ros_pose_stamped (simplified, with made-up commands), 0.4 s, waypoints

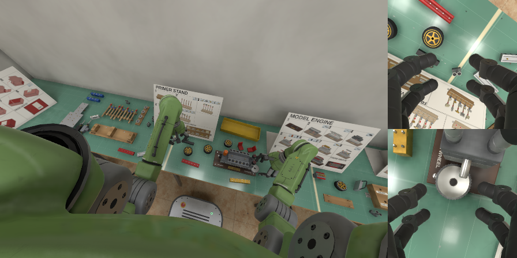R 418 -294 49, -9 31 -95, 97 26 -1, 60, tips 18 -38 146, 18 38 146, -18 38 146, -18 -38 147. L 401 189 192, -1 0 -100, -50 87 1, 38, tips 19 27 146, 18 -27 146, -18 -26 146, -18 27 147. Base. Camera 98 17 843, 50 13 -85, 26 -97 0
right_pose: {position: {x: 0.4177, y: -0.2936, z: 0.0491}, orientation: {x: -0.602, y: -0.781, z: -0.096, w: 0.133}}
right_gripper: {position: 0.0600}
right_thumb: {thumb_x: 0.0182, thumb_y: -0.0378, thumb_z: 0.1464}
right_index: {index_x: 0.0184, index_y: 0.0382, index_z: 0.1464}
right_middle: {middle_x: -0.0184, middle_y: 0.0380, middle_z: 0.1465}
right_ring: {ring_x: -0.0184, ring_y: -0.0381, ring_z: 0.1466}
left_pose: {position: {x: 0.4011, y: 0.1887, z: 0.1916}, orientation: {x: 0.259, y: -0.966, z: -0.002, w: 0.005}}
left_gripper: {position: 0.0375}
left_thumb: {thumb_x: 0.0186, thumb_y: 0.0268, thumb_z: 0.1463}
left_index: {index_x: 0.0184, index_y: -0.0267, index_z: 0.1464}
left_middle: {middle_x: -0.0184, middle_y: -0.0264, middle_z: 0.1463}
left_ring: {ring_x: -0.0184, ring_y: 0.0268, ring_z: 0.1465}
base: {forward: 0.0000, left: 0.0000, turn_left: 0.000}

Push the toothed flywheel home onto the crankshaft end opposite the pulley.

right_pose: {position: {x: 0.4184, y: -0.2850, z: 0.0208}, orientation: {x: -0.567, y: -0.807, z: -0.093, w: 0.135}}
right_gripper: {position: 0.0593}
right_thumb: {thumb_x: 0.0182, thumb_y: -0.0376, thumb_z: 0.1464}
right_index: {index_x: 0.0184, index_y: 0.0376, index_z: 0.1464}
right_middle: {middle_x: -0.0184, middle_y: 0.0375, middle_z: 0.1464}
right_ring: {ring_x: -0.0184, ring_y: -0.0378, ring_z: 0.1466}
left_pose: {position: {x: 0.4008, y: 0.1885, z: 0.1917}, orientation: {x: 0.259, y: -0.966, z: -0.002, w: 0.005}}
left_gripper: {position: 0.0380}
left_thumb: {thumb_x: 0.0186, thumb_y: 0.0272, thumb_z: 0.1463}
left_index: {index_x: 0.0184, index_y: -0.0273, index_z: 0.1465}
left_middle: {middle_x: -0.0184, middle_y: -0.0272, middle_z: 0.1471}
left_ring: {ring_x: -0.0184, ring_y: 0.0264, ring_z: 0.1460}
base: {forward: 0.0000, left: 0.0001, turn_left: 0.000}
